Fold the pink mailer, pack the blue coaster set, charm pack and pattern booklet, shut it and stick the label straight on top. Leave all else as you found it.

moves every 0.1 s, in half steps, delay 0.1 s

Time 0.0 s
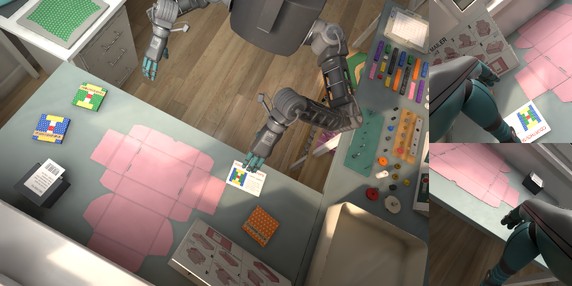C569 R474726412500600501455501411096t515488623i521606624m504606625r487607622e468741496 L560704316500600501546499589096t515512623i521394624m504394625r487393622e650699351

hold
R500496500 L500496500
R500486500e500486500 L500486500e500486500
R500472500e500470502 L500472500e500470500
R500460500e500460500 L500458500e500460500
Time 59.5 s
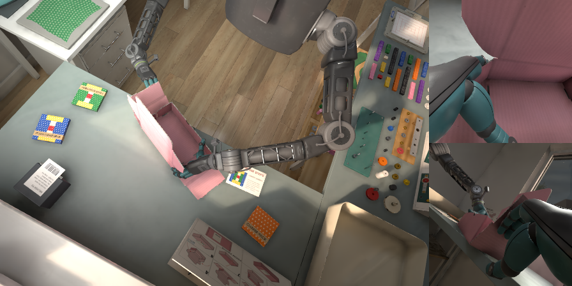C569 R472750392535556425524417449054t515512624i521582625m504581625r488583622e477709515 L505747327463566565570474567096t518537605i521371607m504370608r487369604e627685327

R491474465502494500500
R493470467502494500500 Lt483489507
R494466469502494502500 Li497508505
R496464472502494500500i500503500m500499500 Lm500500499
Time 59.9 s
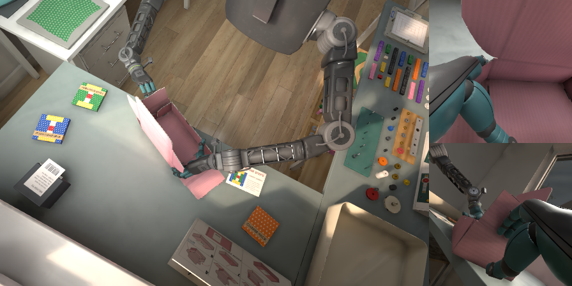C569 R470744383539557427527418450054t515512624i521579625m504583625r488583622e471709508 L505747327463567565570474567096t518537605i521371607m504370608r487369604e627685327

R497466476500494500500i500504501 Lm500500499
R500480486500496500500 Lm499500500
Ri500505500 Li497508505m500500501
hold
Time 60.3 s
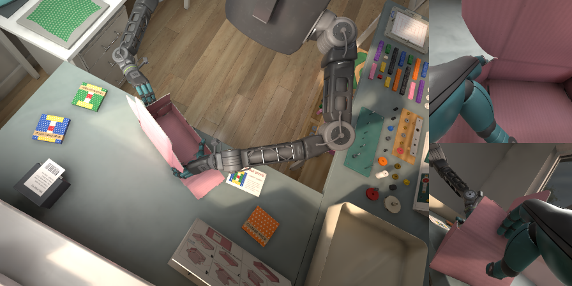C569 R468737378541557429529418451054t515512624i521580626m504583625r488583622e466707503 L505747327463566565570474567096t518537605i521371607m504370608r487369604e627685328

Ri500505500
R504502501
R508494489i501504500 Li498507505
R514484472
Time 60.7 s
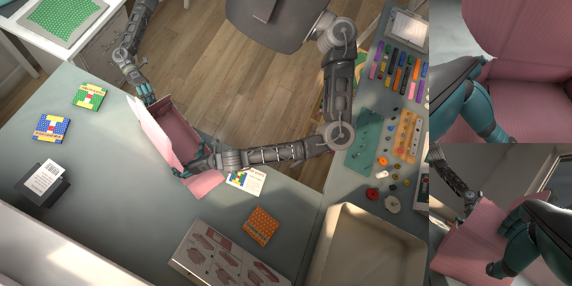C569 R469737377541557429529418451055t515512624i521582625m504583625r488583622e466707503 L505747327463566565570474567096t518537605i521371607m504369608r487369604e627685328

R518490469502498502500
R519502477504496501500i500503500
R518510483507496503500 Lt482488507i497508504
R518512483511496507500
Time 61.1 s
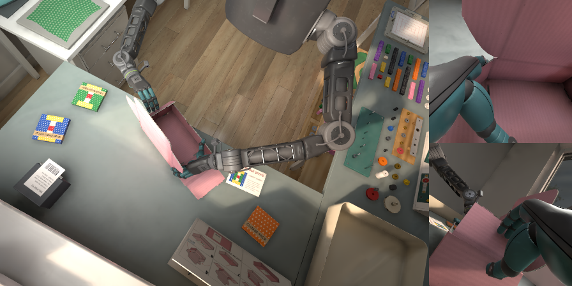C569 R472735371542559431531419450056t515512624i521582625m504583625r488583622e464707499 L505747327463567565570474567096t518537605i521370607m504369608r487369604e627685327

R516514486518496512500
R514514488522496515500
R511518490527496516500i500499500 Li498507504
R511518492529496518500t500501500i500496500m500499500r500498500
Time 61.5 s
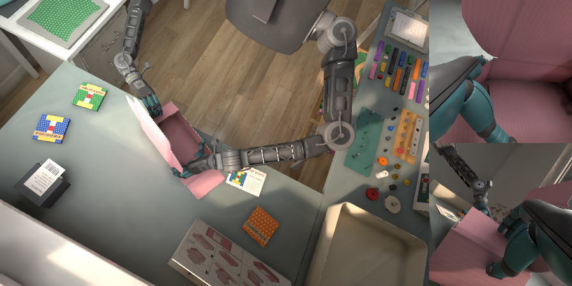C569 R474738368539571441540430441056t515512624i521585625m504582625r488583622e459703495 L505747327463566565570473567096t518537605i521371607m504369608r487369604e627685327

R508516497527496516500t500505500i500497500
R504512501522498515500t500512499i500495500m500497500
R504510501518498514500t500507499i500498500m500498500r500496500
R506510501518498512500 Li498507505
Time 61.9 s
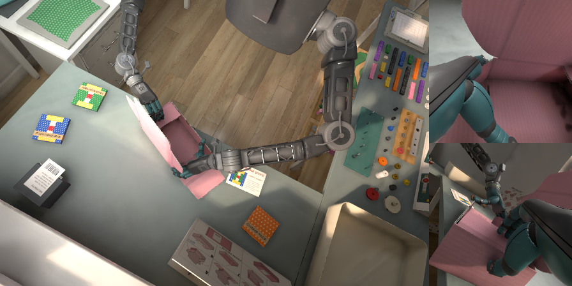C569 R474741367530585456549447431050t515517624i521581625m504582625r488581622e451695491 L505747327463566565570473567096t518537605i521370607m504369608r487369604e627685328

R506514499522498515500t500505500i500497500m500495500r500495500e484482476 Lm500501500
R504520499527496518500i500496500e485484468
R497522492529496520500t500504500e486488458
R488520486529500520500t500505500i500497500m500497501r500497500
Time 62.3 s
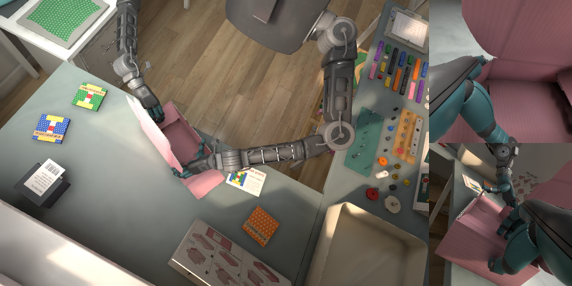C569 R474744367520594472556465425043t515520624i521578625m504578625r488575622e448690486 L505747327463566565570473567096t518537605i521370607m504370608r487369604e627685327

R487516492525502517500t500505499i500497500m500496500
R492512501520502515500r500499500
R499510506516500512500t499505499i499496499m500496499r500498499
R501508508514500510500m500496500
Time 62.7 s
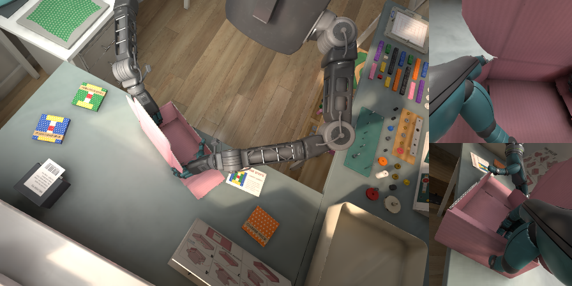C569 R471747365508599488559486420036t516524623i521576625m504576625r488574622e446688478 L505747327463567565570473567096t518537605i521370607m504370608r487369604e627685327

R499510508511500508500i500497500
R499508508509500505500t500502500
R499506508507500503500t500502500i500498500m500497500
R501506508505500503500t500502500i500497500
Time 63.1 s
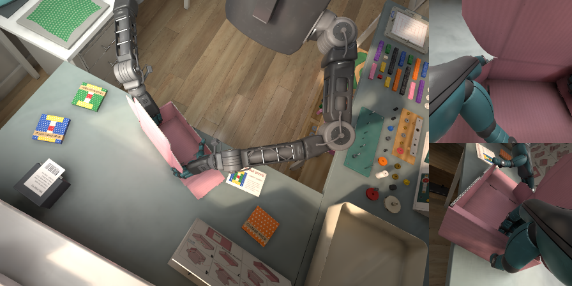C569 R470748366503600495559494420031t515527623i521573625m504573625r488573621e445688475 L505747327463567565570473567096t518537605i521370607m504370608r487369604e627685327

Rt500502500m500497500 Lt482487508
R501504506t500502500m500497500 Li497507504
R501504506502500500500t500502500i500497500m500497500
Rt500503500i500497500m500496500 Lm501500500
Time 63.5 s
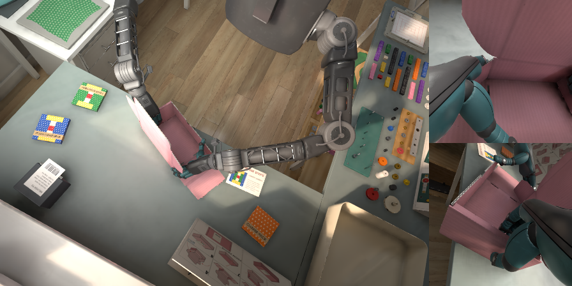C569 R470749366502600496559496420026t515530623i521571625m504571625r488572621e445688474 L505747327463567565570473567096t518537605i521370607m504370608r487369604e627685327

R503502506t500505499i500496499m500496499 L503502506500500500500
Rt500506499i500495499m500496499
Rt501507498i500495499m500496499
Rt501508498m500496499 L502508502t503501499i501501500m499500500
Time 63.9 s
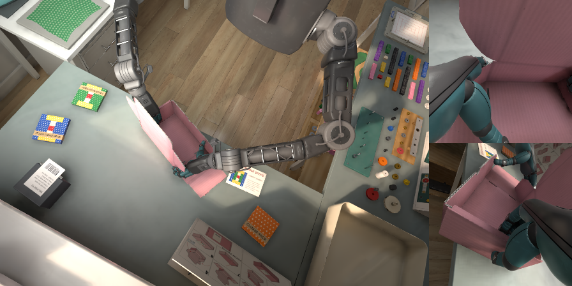C569 R470749367502600497559497420021t515532623i521567625m504568625r488572621e445688474 L505747327464566566569471566096t503527612i519376610m505370608r487369604e626684327

Rt502509497i500496499m500495499 Lt512509495i501498499
Rt502510497i499495499 Lt512510494i502497498
R500500498t502511497r500499500 Li502497499
R499500494t502512497i500495499m500495499 Lt503503498i501497499
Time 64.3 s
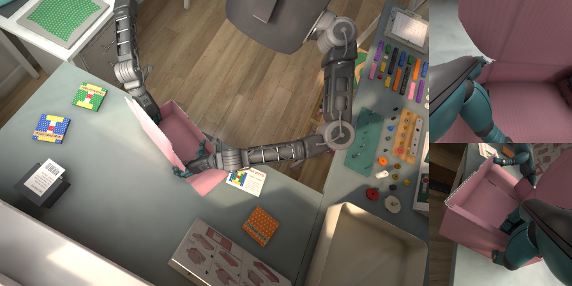C569 R470749367502600497559497420017t515534623i521565624m504566625r488572621e445688474 L506747327463567565570473567096t513535608i520374609m504370608r487369604e627685328

R497498492498500498500t502512496i500495499 Lt501501499i501497499
Rt502513496i500494499m500494499r500499500
R498500500495500497500t502514495i500493498m500493498r500498500
R498500502493500495500t502515495i500493498 Li501500500
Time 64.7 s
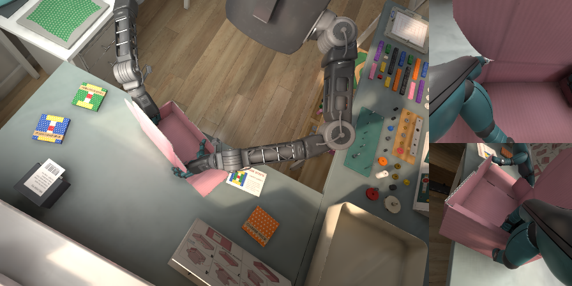C569 R470749366503600496560495420012t515537622i521563624m504565625r488571621e445688474 L506747327463566565569473567096t515536606i521370607m504370608r487369604e627685328

R498500502493500497500t502515495i500492498m501493498
Rt502515494i499492497m501493497r500498500
Rt502516494i499491497m500492497 Li500501500
Rt502517493i499490497m500491497r500498500
Rt503518493i500489497r500498500 Li500502500
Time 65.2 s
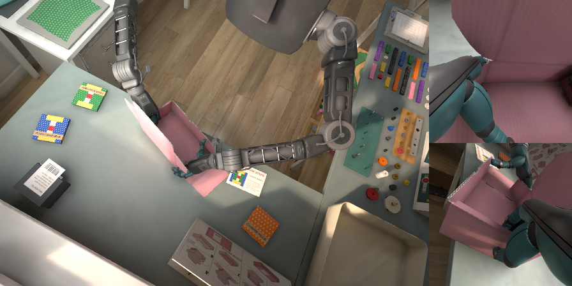C569 R470749367505600493560491420008t515539622i521561624m504563625r488568621e445688476 L506747327463566565569473567096t515536606i521370607m504370608r487369604e627685328

Rt503519492m501490496r500498500
Rt503521491i500488496r500498500 Li500501501
R504500497502500502500t503522490i499487495m500489495r500498500
R510500497509498507500t503523489i499486494r500497500
R514502496514496510500t504524489m500488495 Li500500501
R509504493516496512500t504526488i499486495r500497499 Lr501500500
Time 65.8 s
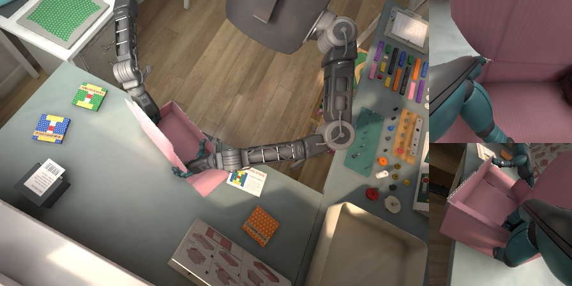C569 R470749367503600496560495420007t515539622i521560624m504562625r488565621e445688474 L505747327463566565570473567096t515536606i521371607m504370608r487369604e627685328

R505506493516496512500
R505506493516496512500
R505510495516496512500
R507512495516496514500t503528486m501492496r500499500 Lr499500500
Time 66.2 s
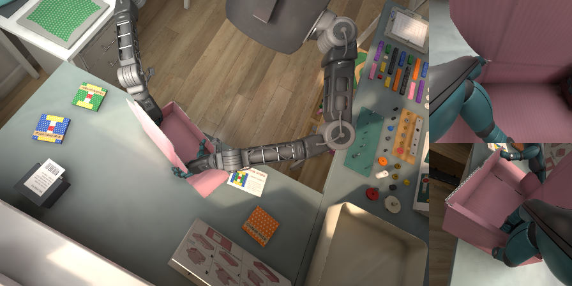C569 R471749366494600507563509423007t516538623i521559624m504560624r488562620e445688467 L505747327463566565569474567096t515536606i521370607m504370608r488369604e627685328

R507516495514498512500 L500490502499502496500
R506522497 L502468500495502493500i501502501
R504526499i500490497m500494499r500499500 L515460492490500489500
R505530503i499489496m500494499 L543474478488500490500
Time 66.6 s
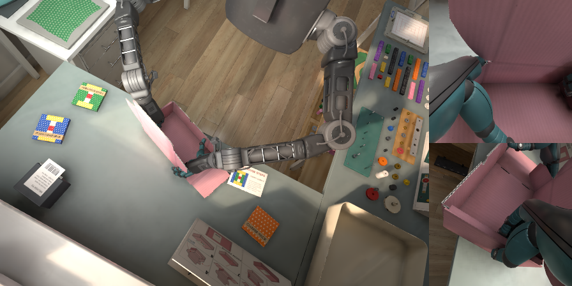C569 R471749365487598515563520425007t516536624i521557623m504559623r488561620e446688462 L505745327465568564569473567096t515536606i520370607m504370608r487369604e627683327

R505532503 L565488460488502490500e542470494
R503532506 L571492445488502488500i501500500
L566486450488502490500t500493507m500511509r500511509
L559476477487502496500t500488510i500499500m500512510r500512510
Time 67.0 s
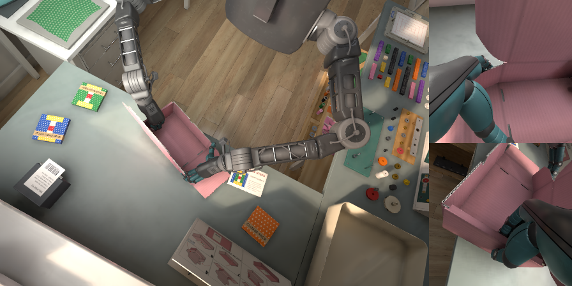C569 R472750364487598514563519425007t516535624i520556623m504558623r488561620e446688462 L517741319471576558567473569096t515536606i522371608m504370608r487369604e635676325

L553470503484502500500t500489509m500512510r500512509
L547468518482504501500t500491505m500512508r500512508
L538466529484504500500t500495503i499500500m500513508r500512507
L526466539484504500500t500496502m500513505r500512505
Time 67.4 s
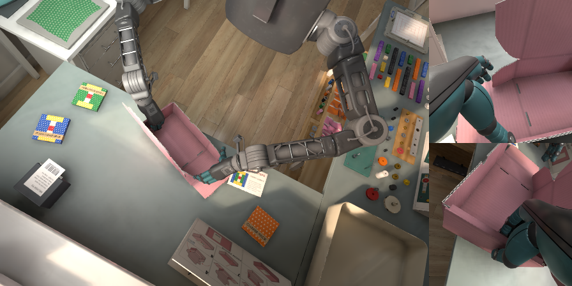C569 R472750364487598514563519425007t515535623i520556623m504558624r488561620e446688462 L528735317473583549568480571096t515524617i522370608m504384620r487384616e646671327

L512466545484504502500t500497502m500513502r500512503
L503470550484504500500t500496502m500512500r500510501
L495476553484502500500t500494504m500512500r500513500e500490498
L490480556484502502500t500493503m500512500r500512500
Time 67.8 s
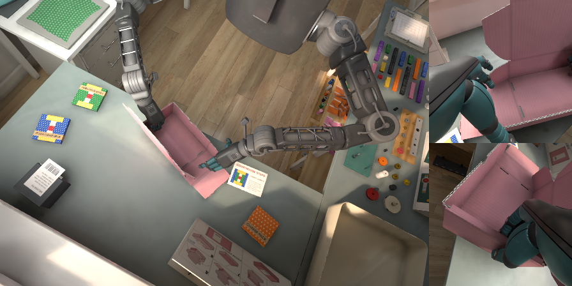C569 R472750364487598514563519425007t515535623i520556623m504558624r488561620e446688462 L531728325474588539570490571096t515518620i521370608m504402625r487400622e652669328

L484484557484504502500t500488503m500512500r500512500
L480492557484504500500t500487502m500512500r500512500
L476496558484502500500t500493501m500512500r500512500
L472500557482502501500t500499500m500505500r500505500
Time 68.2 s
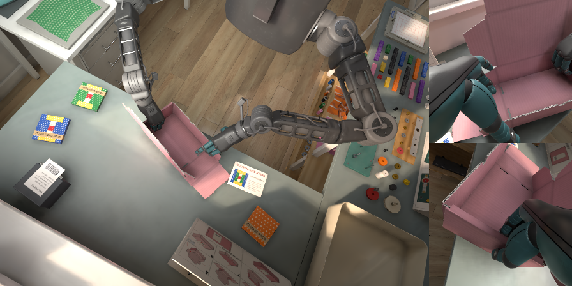C569 R472750364487598514563519425007t515535623i520556623m504558624r488561620e446689461 L528725337473592528572500570096t515505624i521370608m504417625r487416621e649669327

L476504546486502502500t500496500m500505500r500505500
L489504524494502501500t500487500
Lt500487500r500503500
L502500502t500488500
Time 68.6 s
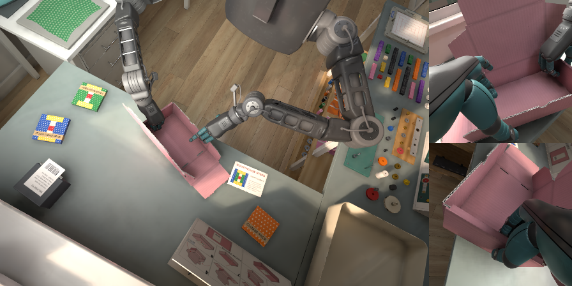C569 R472750364487598514563519425007t515536623i520557623m504558624r488561620e446689461 L523725345473594519572507569085t515498624i521370608m504425625r487424622e642673326

Lt500489500
L499502508498500500500t500497500i500505503m500501500r500480500
L486506530492502501500t500501500i500503502m500499500r500485500e471508496
L473510550486502500500t500498500i500512510m500499500r500505499e447516493
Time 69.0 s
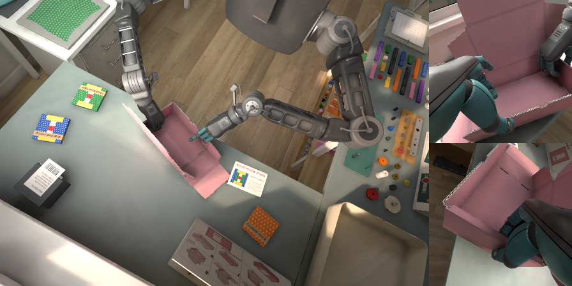C569 R472750364487598514563519425007t515536623i520556623m504558624r488561620e446689462 L522725346473594519572507569071t515485624i521372608m504426625r487420622e641673326

L466510557482502501500t500498500i500511509r500511500e433520495
L463510556482504503500i500513509r500512500
L461510554484504502500t500498500i500514508
L461512552484502500500i500513507
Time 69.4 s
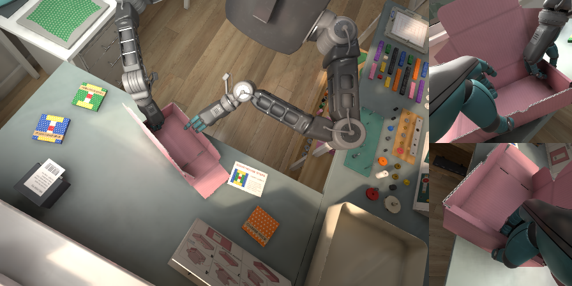C569 R472750364487598514563519425007t515536623i520556623m504558624r488561620e446688461 L515727356472596508574516565064t515484624i521384619m504425625r487422622e628677325

L459510552484502500500t500498500i500514504
L459510550484502500500t500498500i500512502e421518515
L456512549482504503500t500498500i500513500e422512517
L454512547482504503500i500511500e422512523
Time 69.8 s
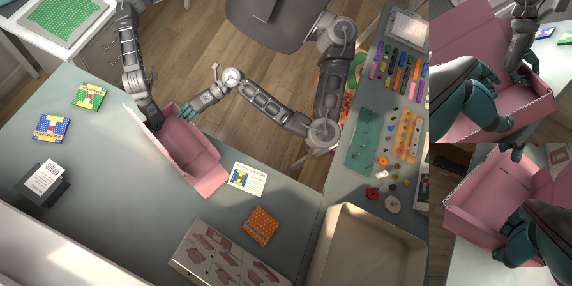C569 R472750364487598514563519425007t515536623i520556623m504558624r488561620e446688461 L505729367471596497575524561053t515482624i521402626m504425625r487425622e611682328

L454512547484502500500t500503500i500511500e425514527
L452514545484502500500i500512500e426514533
L452520543484504500500i500511500e430514536
L457522536486504502500t500492499i500502500m500502500e442512534
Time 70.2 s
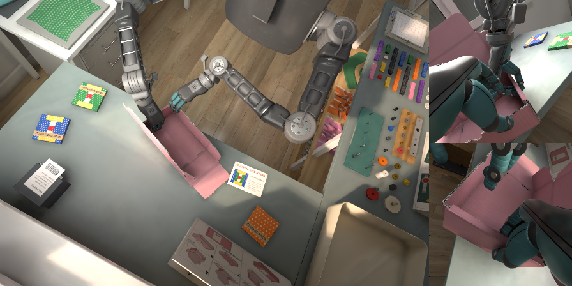C569 R472750364487598514563519425007t515536623i520557623m504558624r488561620e446689461 L495732376470594485576533556047t515483624i521417626m504425625r487425622e594685334

L474530518492502501500t500499500m500501500
L490530501t500494499i500505499m500502499
L495522493t500501500i500501500m500499500
L491510491500500500500t500497500i500501500m500501500
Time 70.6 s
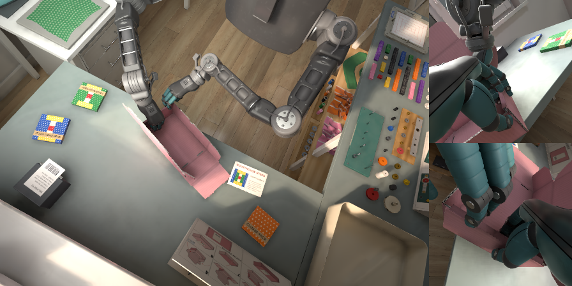C569 R472750364487598514563519425007t515536623i520556623m504558624r488561620e446688461 L488737380469593479577537552041t515480624i521422625m504427625r487425622e587688339

L488504490t500502501i501502501m500499501
L490506489i500503500
L495514493i500502500m500499500
L499524496
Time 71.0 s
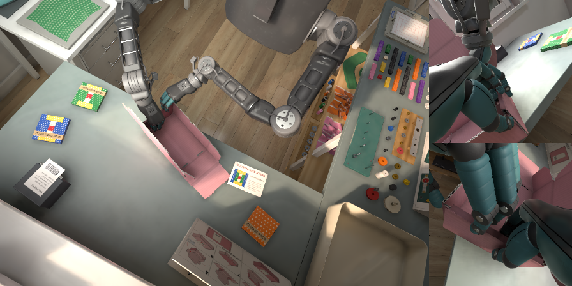C569 R472750364487598514563519425007t515536623i520557623m504558624r488561620e446688462 L485738378469593479577537552043t515484625i521425626m504426625r487425622e586688339

L502530498t500497500e500506502
L504534499t500492499i500503500m500500502r500506500
L504534499t501485498i500507499m500503502
Lt501477496i500511498m500505502
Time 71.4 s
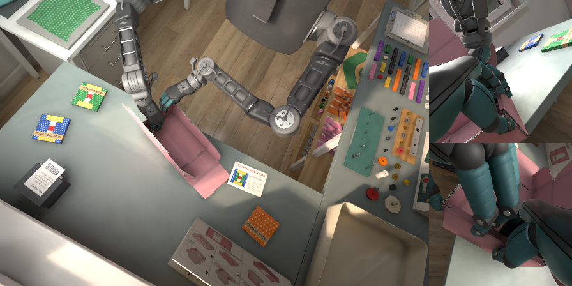C569 R471750364487598514563519425007t515536623i520556623m504558624r488561620e446688462 L485739378467592478576539552045t515486625i521426626m504426622r487427622e586689340

Lt501476495i500510498m501507502
Lt501479496i500505499m501507502
Lt501489498i500501500r500502500
Lt500496500i500496501m500506503
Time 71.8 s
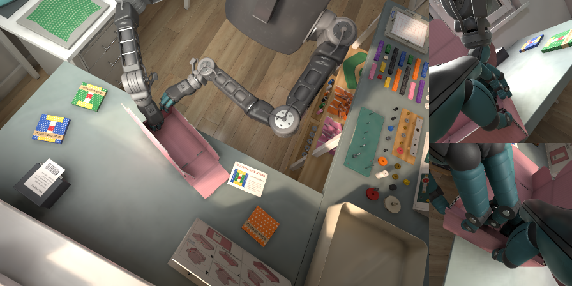C569 R471750364486598514563519425007t515536623i520556623m504558624r488561620e446689462 L484740378467591477576541551030t516476624i521438624m504424622r487431622e586689340

Lt500498500i500495501m500505503
L506536499t500499500i500495501
L508540499t500499500i500496501
Lt499500500m500503504
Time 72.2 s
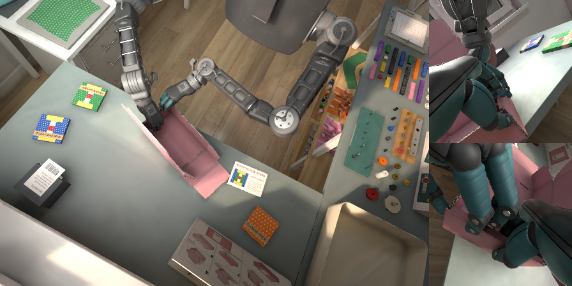C569 R471750364486598514563519425007t515536623i520556623m504558624r488561620e446689462 L484740377466591477575541551035t516478624i521432625m504425622r487433622e586689340

hold
Lt500501500i500499500
hold
Li500499500
hold
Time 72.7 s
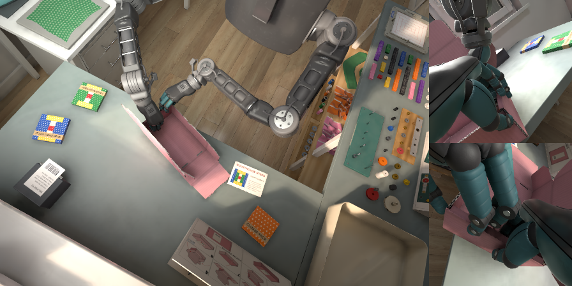C569 R471750364486598514563519425007t515536623i520557623m504558624r488561620e446689462 L484740377466591477575542551038t516480624i521430625m503425622r487433622e586689340

hold
L510544501
L510548501
Lt499499500
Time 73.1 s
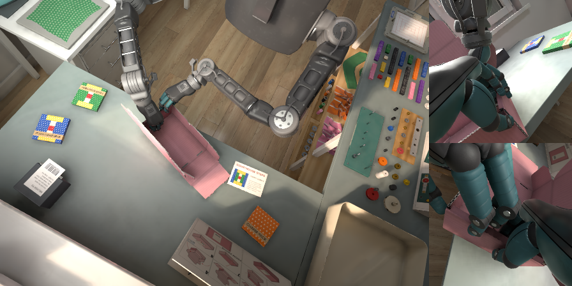C569 R471750363486598514563519425007t514536623i520557623m504558624r488561620e446689462 L484740377465591476575542551039t516481624i521429625m503425621r487433622e586690340

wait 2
Rt504527488i501491497 Lt499498500
Rt503522491i501494498m500496498 Lt499497500m501504504
Rt503518494i501496499m500497499r500501501 Li500501500
Rt502515495i500498500m500498500
Rt502513496i500498500 Lt499498500
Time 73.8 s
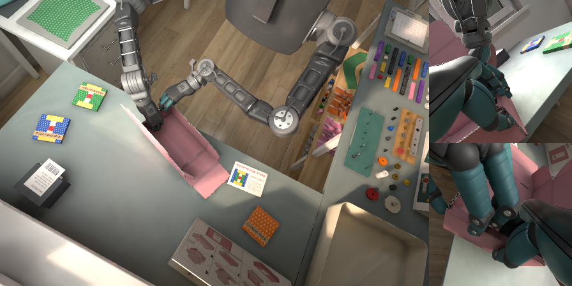C569 R471751364486598514563519425008t514536623i521558623m504559624r488561621e446689462 L484740377465591476575542551039t516481625i521430625m504424621r487433622e586690340

Rt503511497m500498500 Lt499499500i500499500
Rt504510497i500498499 Lm500505504
R508518511t504509497 Lt499500500
hold
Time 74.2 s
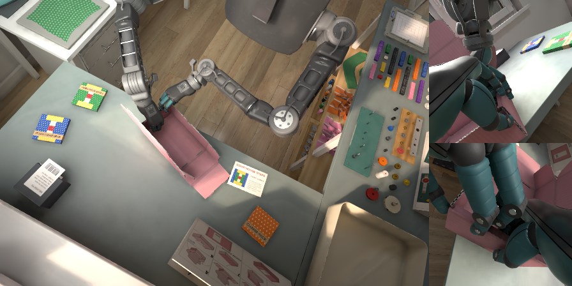C569 R471752364486598514563520425009t513536623i521559624m504560625r488562621e446689462 L484740377465591476575542551039t516480625i521429625m504423621r487433622e586690340

Rt504509498i500499500m501498499
Rt504508498
hold
Rt504516495i500494498m500496499r500499500
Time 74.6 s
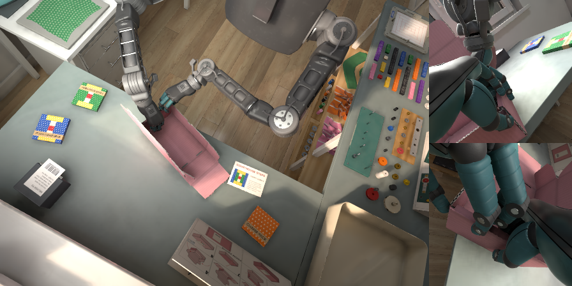C569 R471752364486598514563520425009t514535623i521559624m504560624r488562621e446689462 L484740377465591476575542551040t516481625i521429625m504422621r487433622e586690340

Rt506526488i499487495m500493497r500497499 Lt499498499i500501500
Rt506529486i499486494m500491496 L512534500
Rt506529486i499486494r500497499 L514512502t500497500
L515488504t499502501i500495500m500501504r500494501e501486492
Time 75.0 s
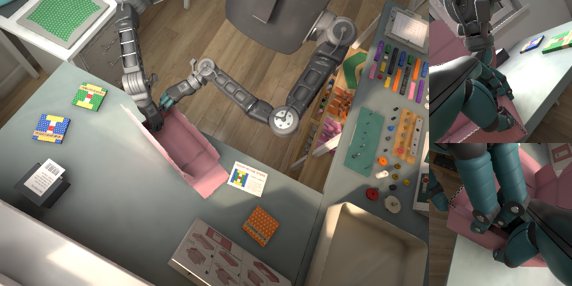C569 R471752364486598515563520425007t513537623i520558623m504560624r488561621e446689462 L484740378466591477575542551041t516481624i521430625m504421623r487433622e586690340

Rt506526488i500487495m501493498 L513464506t499524500i500471497m500479499r499472499e498474488
L523450493508500497500t498547490i500449487m500456489r500448489
L544458468516498498500t500548482i500453484m500456485r501450485
L561474449522496497500t499530485r501469487
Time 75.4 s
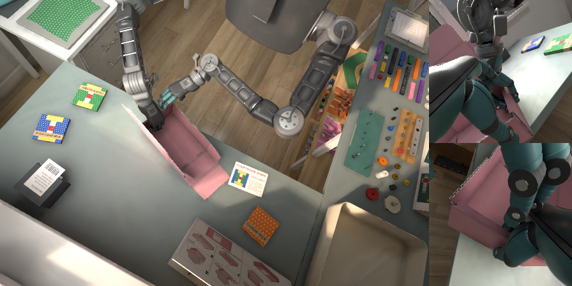C569 R472752365487598515563520425004t514539623i521558623m505559624r488560620e446689462 L489732377469593481576537553096t514515621i521390619m504390620r487393617e588686337

L567482444522496497500t501513489i500488491m500487491r501488493e591480459
L565486444522496499500i500495496m500494496r500493495e594476464
L562490441522496499500t501503496e597478472
L560494437522496499500t500501499e598480480
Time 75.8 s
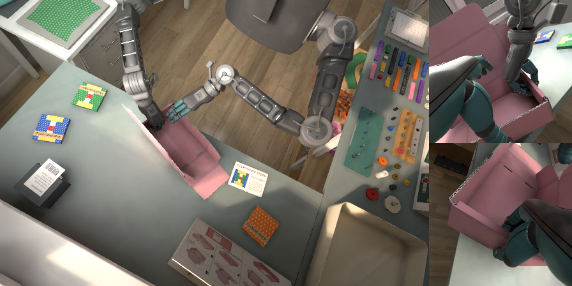C569 R472752365487598515563520425004t514539623i521557623m505559624r488559620e446689462 L503728365470595496575526561096t515536607i521371607m504370608r488371606e607682328

L555492436522496499500e595476487
L554492436522496497500e592474491
Rm500492497 L551494432522498497500e587472498
L549494430522498499500e581470503
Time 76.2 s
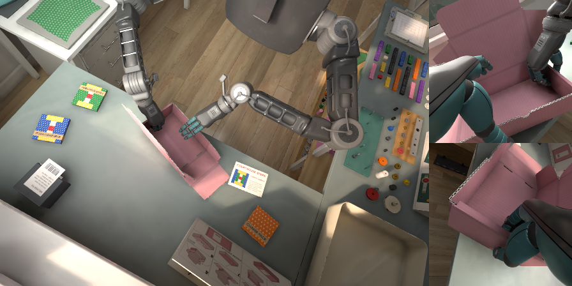C569 R472752365487598515563520425004t514539623i521557623m505559624r488559620e446689462 L514726351472595511573514566096t515536606i521371607m504370608r488369605e628677325

L549494430522496499500e574470506
L547498431522496497500e566476509
L542500427520496497500e552474509
L536506426520496499500
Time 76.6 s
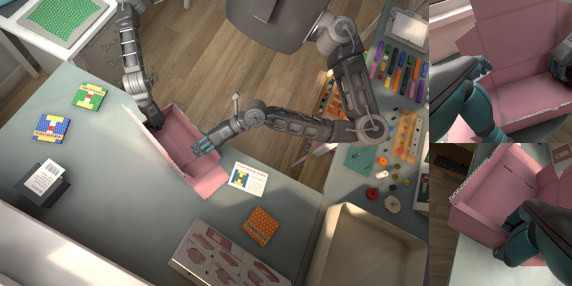C569 R472752365487598515563520425004t514539623i521557623m505558624r488559620e446689462 L524725337472593526572502570096t515536606i521371607m504370608r488369605e644671326

L530514427522496499500
L524520428522496499500
L516524429522496499500
L503532433522496499500
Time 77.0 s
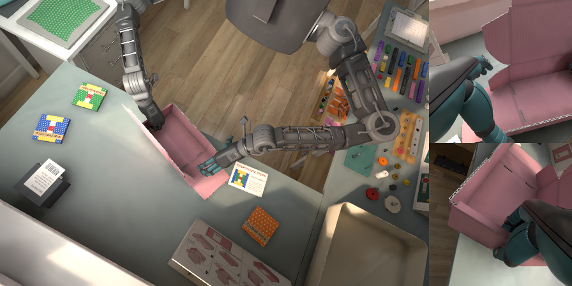C569 R472752365487598515563520425004t514539623i521557623m505558624r488559620e446689462 L530727321472587539570490571096t515536606i521371607m504370608r488369605e651667327

L481538440522496499500
L466542448522496499500
L459544455522496497500
L463538465520496497500
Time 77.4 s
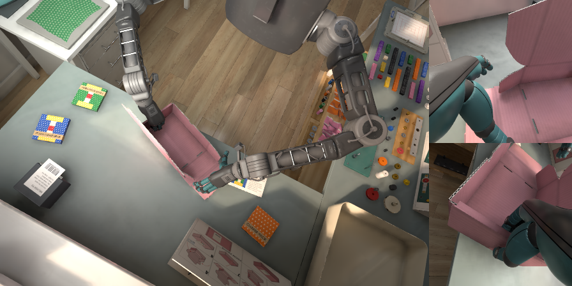C569 R472752365487598515563520425004t514539623i521557623m505558624r488559620e446689462 L525735308471580553567477570096t515536606i521371607m504370608r488369605e643671326

L473526478520496499500
L486514490516496500500
L495506497
hold
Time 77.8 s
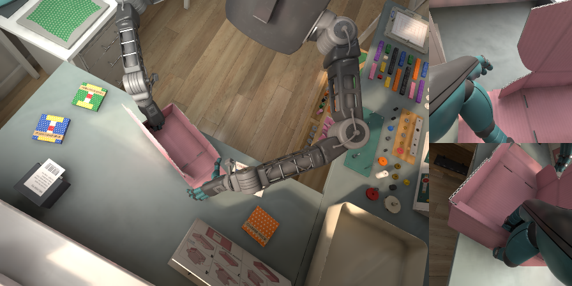C569 R472752365487598515563520425004t514539623i521557623m505558624r488559620e446689462 L520740305471572563566467568096t515536606i521371607m504370608r488369605e633677325

hold
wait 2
Rm500492496
L504500499
hold
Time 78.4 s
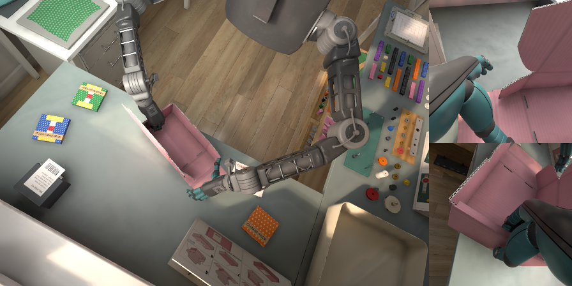C569 R472752365487598515563520425004t514539623i521557623m504558624r488559620e446689462 L520740304471573562565468568096t515536606i521371607m504370608r488369605e633677325

L502500500
hold
hold
R499508506495500493500 L493504523498490502500
R497506508486500488500 L484506547497480505500e516484498
